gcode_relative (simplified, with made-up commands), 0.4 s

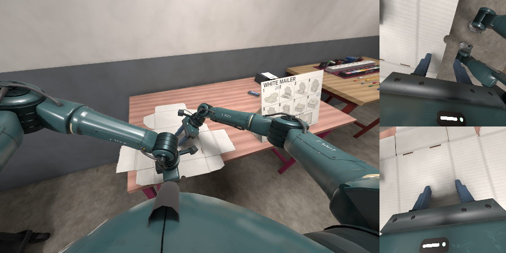R 534 -12 19, -5 65 -76, 100 9 1, 59. L 329 25 49, 7 1 -100, -99 -9 -7, 55. Base. Head -8 45. Camera 109 -12 530, 70 -10 -71, -14 -99 0

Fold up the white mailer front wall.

T1 G91 G1 X-15.1 Y5.4 Z0.1 A0.0 B0.0 C0.0 S59.7
